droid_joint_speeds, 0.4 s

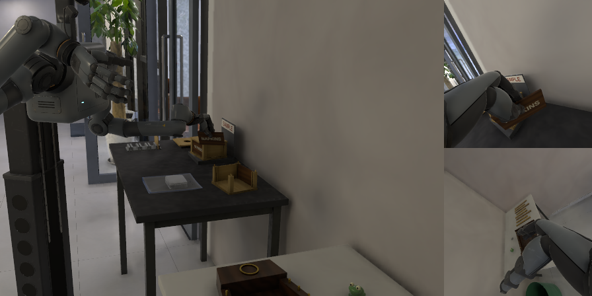R joints -29 55 69 141 -109 77 -59, 409 -372 1351, 86 44 -27, 31 -86 -40, 96, tips 17 -13 122, 29 106 123, 6 107 125, -18 107 121. L joints -19 21 0 115 -40 -74 95, 436 503 1004, 37 35 -86, -12 -90 -42, 0, tips 17 -38 123, 24 -53 125, 6 -53 124, -13 -51 121. Torso joints 785. Base. Camera 818 -1359 1460, -17 95 -26, 98 18 2

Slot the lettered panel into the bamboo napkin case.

[0.01, 0.02, 0.01, -0.01, 0.01, 0.01, 0.01, 0.00, 0.000, 0.000, 0.000, 0.000, 0.000, 0.000, 0.000, 0.000, 0.000, 0.000, 0.000, 0.000, -0.07, 0.12, -0.34, 0.04, -0.11, 0.40, -0.05, 1.00, 0.000, 0.000, 0.000, 0.000, 0.000, 0.000, 0.000, 0.000, 0.000, 0.000, 0.000, 0.000, -0.004, 0.000, 0.000, 0.000]
